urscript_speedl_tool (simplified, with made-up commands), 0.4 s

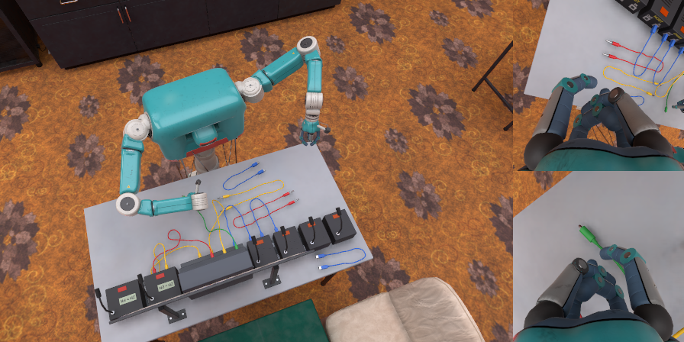R -297 1597 675, -33 86 39, 56 51 -65, 0, tips 0 18 96, 12 0 123, 0 -16 67, -11 0 123. L 258 1366 863, 1 91 -42, 0 -42 -91, 0, tips 0 -18 95, 12 0 123, 0 16 67, -12 0 123. Base. Camera 1659, 1 88 47, 100 -1 0

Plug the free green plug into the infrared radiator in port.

right: speedl(in_tool([-0.009, -0.009, 0.064, -0.01, -0.10, -0.17]), a=5)
right: rq_move(255)
right: set_thumb([0.000, 0.000, 0.000])
right: set_index([0.000, 0.000, 0.000])
right: set_middle([0.000, 0.000, 0.000])
right: set_ring([0.000, 0.000, 0.000])
left: speedl(in_tool([0.000, 0.000, 0.000, 0.00, 0.00, 0.00]), a=5)
left: rq_move(255)
left: set_thumb([0.000, 0.000, 0.000])
left: set_index([0.000, 0.000, 0.000])
left: set_middle([0.000, 0.000, 0.000])
left: set_ring([0.000, 0.000, 0.000])
set_base([0.000, 0.000, 0.000])
